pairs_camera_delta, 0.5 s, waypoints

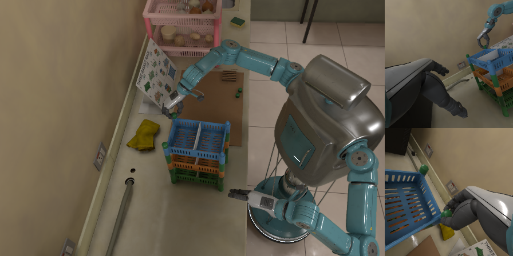R -81 -57 1347, 5 59 81, -95 28 -15, 15, tips 14 32 124, 21 61 125, 3 62 125. L 192 246 1067, -29 16 94, 92 33 23, 96, tips 16 13 123, 21 -104 125, 4 -107 125. Base. Camera 1418, -6 -58 -81

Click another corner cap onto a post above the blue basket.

R: position x=+1 y=+12 z=+16 rotation rx=+0.6 ry=+0.8 rz=-1.1 grip=-15 thumb thumb_x=+6 thumb_y=+37 thumb_z=-19 index index_x=-1 index_y=-26 index_z=-12 middle middle_x=+1 middle_y=-14 middle_z=-5 | L: position x=-1 y=-1 z=+0 rotation rx=+0.1 ry=+0.0 rz=+0.0 thumb thumb_x=+0 thumb_y=+0 thumb_z=+0 index index_x=+1 index_y=-1 index_z=-1 middle middle_x=+0 middle_y=+0 middle_z=+0 | base forward=+0 left=+0 turn_left=+0.0
